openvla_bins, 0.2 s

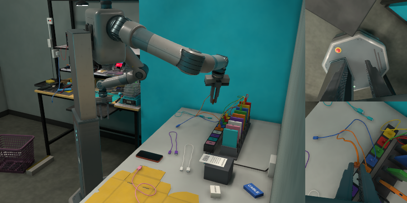R 354 -7 1645, 0 78 62, 100 -1 2, 12. L -367 127 2172, 6 99 12, 97 -9 24, 40. Base. Camera 1605, 0 -94 -35

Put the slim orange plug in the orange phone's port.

142 131 123 155 174 139 0 128 128 128 128 128 128 80 128 128 128
